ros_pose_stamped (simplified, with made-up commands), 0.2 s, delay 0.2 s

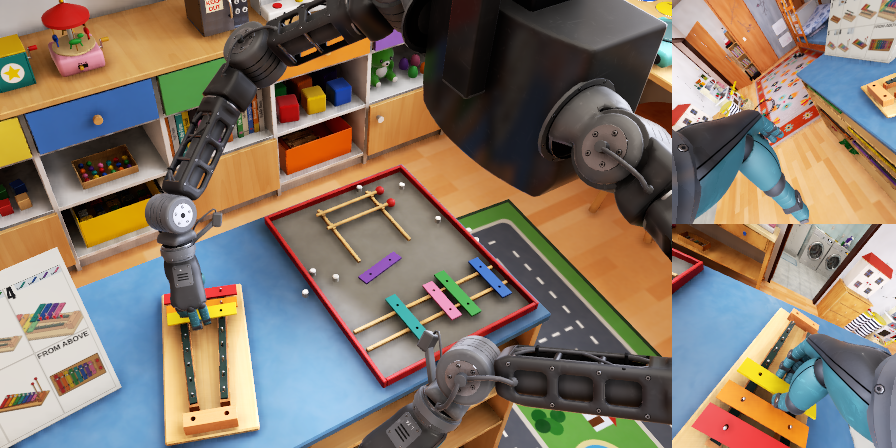R 512 -205 66, -9 -13 -99, 32 94 -15, 21, tips 15 29 125, 24 65 126, 7 65 126, -10 42 56. L 429 318 239, 0 0 -100, -100 0 0, 96, tips 15 12 123, 21 -106 124, 4 -106 125, -13 -107 122. Camera 716 664 1171, -36 -61 -71, -86 50 1
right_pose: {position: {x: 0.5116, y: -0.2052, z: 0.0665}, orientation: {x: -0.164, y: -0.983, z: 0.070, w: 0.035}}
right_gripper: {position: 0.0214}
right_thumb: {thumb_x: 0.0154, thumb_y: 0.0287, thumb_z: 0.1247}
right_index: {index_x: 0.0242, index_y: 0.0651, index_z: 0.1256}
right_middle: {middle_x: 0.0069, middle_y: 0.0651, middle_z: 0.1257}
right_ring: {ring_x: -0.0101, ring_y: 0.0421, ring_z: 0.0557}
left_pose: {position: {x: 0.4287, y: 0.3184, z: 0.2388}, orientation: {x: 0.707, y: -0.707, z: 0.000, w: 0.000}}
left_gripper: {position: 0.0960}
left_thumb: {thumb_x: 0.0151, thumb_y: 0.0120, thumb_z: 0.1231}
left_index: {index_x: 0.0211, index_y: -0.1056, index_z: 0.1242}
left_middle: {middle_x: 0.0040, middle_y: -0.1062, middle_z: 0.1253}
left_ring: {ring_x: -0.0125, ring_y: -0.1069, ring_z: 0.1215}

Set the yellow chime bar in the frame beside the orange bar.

right_pose: {position: {x: 0.5127, y: -0.2054, z: 0.0646}, orientation: {x: -0.165, y: -0.983, z: 0.075, w: 0.031}}
right_gripper: {position: 0.0067}
right_thumb: {thumb_x: 0.0174, thumb_y: 0.0406, thumb_z: 0.1207}
right_index: {index_x: 0.0234, index_y: 0.0597, index_z: 0.1243}
right_middle: {middle_x: 0.0064, middle_y: 0.0584, middle_z: 0.1234}
right_ring: {ring_x: -0.0101, ring_y: 0.0431, ring_z: 0.0557}
left_pose: {position: {x: 0.4290, y: 0.3186, z: 0.2389}, orientation: {x: 0.707, y: -0.707, z: -0.001, w: 0.000}}
